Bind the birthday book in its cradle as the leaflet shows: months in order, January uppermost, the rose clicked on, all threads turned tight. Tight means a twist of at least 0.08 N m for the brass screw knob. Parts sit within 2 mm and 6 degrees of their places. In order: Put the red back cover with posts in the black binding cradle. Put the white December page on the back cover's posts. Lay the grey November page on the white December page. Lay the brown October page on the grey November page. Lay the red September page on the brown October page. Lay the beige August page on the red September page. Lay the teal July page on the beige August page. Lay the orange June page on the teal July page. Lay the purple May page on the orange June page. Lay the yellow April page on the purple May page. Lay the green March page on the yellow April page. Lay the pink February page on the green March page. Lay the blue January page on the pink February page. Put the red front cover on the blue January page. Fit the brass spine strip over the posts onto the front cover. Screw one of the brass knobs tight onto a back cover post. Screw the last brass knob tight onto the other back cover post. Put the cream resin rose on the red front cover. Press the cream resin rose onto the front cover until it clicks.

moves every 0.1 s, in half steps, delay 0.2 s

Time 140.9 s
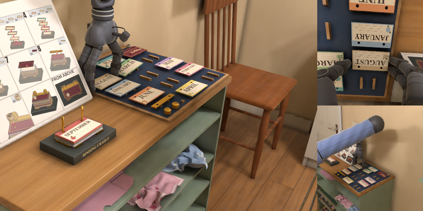C528 R469628537500600500447500415103t500437677i515562678m485562678e551497592

Rm500501500
Rt500503500
Rt500500501i500498501m500499500
Rt500503501i500495501m500496500
Rt500506500i500492500m500494500
Rt500507500i500492500m500493500
hold
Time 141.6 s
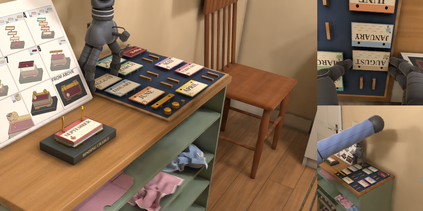C528 R469628537500600500447501415100t500439677i515562678m485562678e551496592

hold
R503488500
R504474498
R515456495t500506500i500492500m500493500
R532448488t500507500
R560452481500498500500e538472518
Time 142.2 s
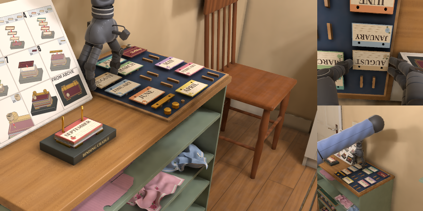C528 R469626537500600500447500415096t500441677i515560678m485560678e552495592

R581462476t500508500e544474523
R589464464e542480525
R585466453e532482515
R566470430e505482494
R542474411e479482473
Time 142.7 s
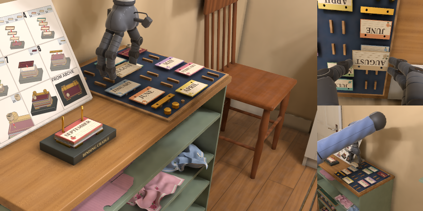C528 R485615532499600500448500415096t500441677i515559678m485559678e562488597

R515480397e454488456
R496488394e442492445
R487490392e436496437
R483490393e439496434
R479492395e440498432
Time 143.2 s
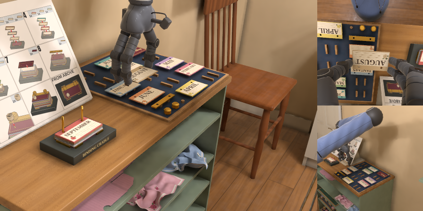C528 R494609509500600501448500415096t500441677i515559678m485559678e556483588

R473494395e440502429
R464496397e440506427
R455498403e442508424
R447500409e447510425
R445502415e451512426
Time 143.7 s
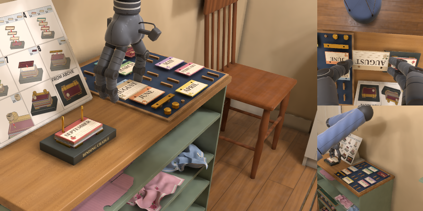C528 R487608482500600501448501415096t500441677i515559678m485559678e538481568

R449502425e458514433
R457502437e466514442
R469504453e474514457
R478502467e482512473
R489502479e491508486
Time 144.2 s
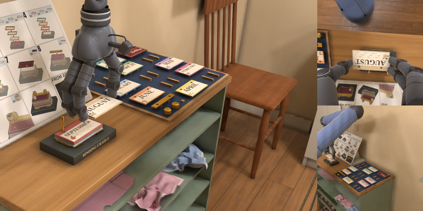C528 R473609461501600501448501415096t500441677i515559678m485559678e526483547

R495500488
R498498493
hold
hold
hold
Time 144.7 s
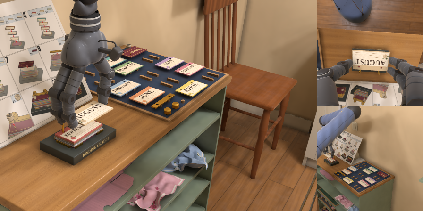C528 R469610456500600500448500415096t500441677i515559678m485559678e523484543

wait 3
R496500502
R490502505
R485504511
R481504512
R482502511
